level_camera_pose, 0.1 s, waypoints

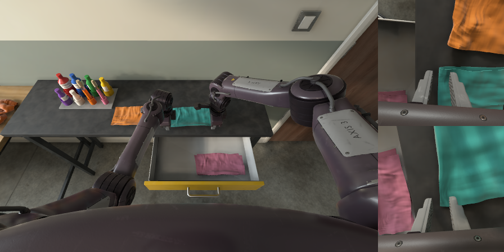R 121 697 452, 0 100 6, 0 -6 100, 25. L -104 697 446, 0 100 6, 0 -6 100, 25. Base. Head 0 57. Camera 1569, 0 84 54, 100 0 0
R530674363500600506500494600025 L474674362500600506500494600025 B500500500 E500500

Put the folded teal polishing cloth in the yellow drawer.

R530677363500600505500495600025 L474677362500600505500495600025 E505499
